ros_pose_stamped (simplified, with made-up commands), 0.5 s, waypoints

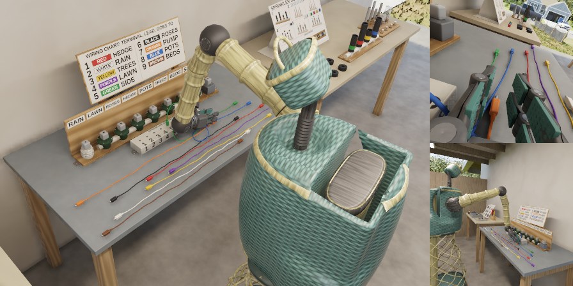R 686 -486 56, -8 -95 -31, -100 9 1, 28. Base. Camera -266 944 1355, 41 -64 -65, -82 -58 5
pose: {position: {x: 0.6860, y: -0.4860, z: 0.0563}, orientation: {x: 0.548, y: -0.594, z: 0.396, w: 0.436}}
gripper: {position: 0.0280}
base: {forward: 0.0000, left: 0.0000, turn_left: 0.000}

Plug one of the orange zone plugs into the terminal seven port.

pose: {position: {x: 0.6859, y: -0.4855, z: 0.0518}, orientation: {x: 0.548, y: -0.595, z: 0.397, w: 0.434}}
base: {forward: 0.0000, left: 0.0000, turn_left: -0.001}
